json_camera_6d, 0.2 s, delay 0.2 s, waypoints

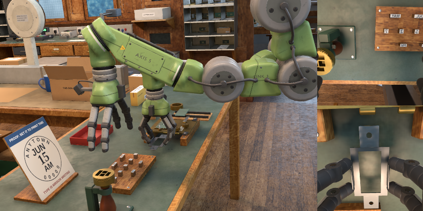R 0 115 1264, 7 95 31, 94 3 -33, 44, tips 19 -30 146, 18 30 146, -18 31 146, -18 -30 146. L -121 76 946, 7 95 30, 33 -31 89, 126, tips 18 74 147, 18 -74 147, -18 -74 147, -18 74 147. Base. Camera 535, -7 -95 -30
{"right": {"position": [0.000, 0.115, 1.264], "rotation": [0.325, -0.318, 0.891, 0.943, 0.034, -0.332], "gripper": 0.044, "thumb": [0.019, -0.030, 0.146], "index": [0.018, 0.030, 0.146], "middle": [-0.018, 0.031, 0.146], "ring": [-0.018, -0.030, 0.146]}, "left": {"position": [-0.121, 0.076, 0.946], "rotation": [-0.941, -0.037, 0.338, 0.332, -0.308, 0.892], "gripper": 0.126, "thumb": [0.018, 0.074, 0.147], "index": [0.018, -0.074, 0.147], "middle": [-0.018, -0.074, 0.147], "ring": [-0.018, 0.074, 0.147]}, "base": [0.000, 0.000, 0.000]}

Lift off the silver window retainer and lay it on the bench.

{"right": {"position": [0.002, 0.142, 1.274], "rotation": [0.326, -0.311, 0.893, 0.943, 0.032, -0.333], "gripper": 0.029, "thumb": [0.019, -0.018, 0.143], "index": [0.018, 0.012, 0.141], "middle": [-0.018, 0.012, 0.141], "ring": [-0.018, -0.012, 0.141]}, "left": {"position": [-0.121, 0.076, 0.947], "rotation": [-0.941, -0.038, 0.337, 0.332, -0.307, 0.892], "gripper": 0.126, "thumb": [0.018, 0.074, 0.147], "index": [0.018, -0.074, 0.147], "middle": [-0.018, -0.074, 0.147], "ring": [-0.018, 0.074, 0.147]}, "base": [0.000, 0.000, 0.000]}
